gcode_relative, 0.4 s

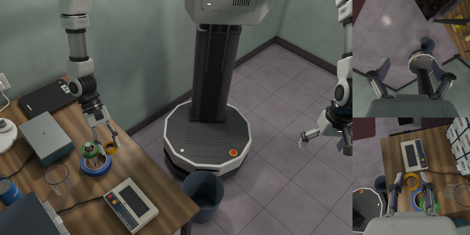R 643 -385 172, 55 39 -74, 58 -82 0, 39. L 680 247 274, 0 0 -100, 0 -100 0, 96. Camera 1195 -141 973, -65 -3 -76, -6 100 1

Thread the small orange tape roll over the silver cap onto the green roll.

T1 G91 G1 X-23.0 Y-64.8 Z-0.1 A0.0 B0.0 C0.0 S29.6
T2 G91 G1 X0.0 Y-0.1 Z0.0
